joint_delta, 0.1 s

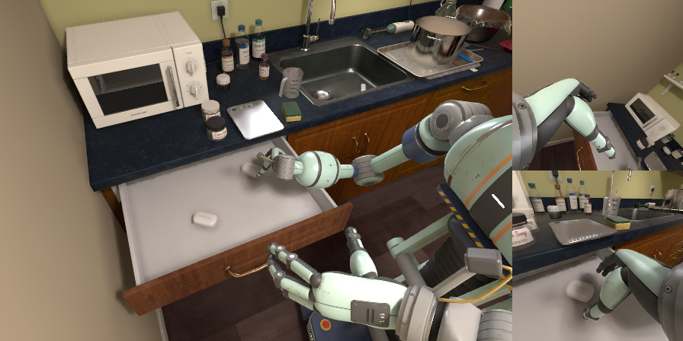R joints 13 24 -3 103 -29 -109 120, 490 -495 110, 43 -34 -84, -53 -84 8, 78, tips 15 0 125, 21 93 126, 4 93 125, -12 94 122. L joints 70 47 -36 123 70 -64 99, 523 80 536, 9 -91 -40, -99 -11 2, 96, tips 15 12 123, 21 -106 124, 4 -106 125, -13 -107 122. Torso joints 425. Camera 638 284 920, -10 -68 -73, -99 14 0

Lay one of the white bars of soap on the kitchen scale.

R513488521446515484493501t500500500m500500500r500499500
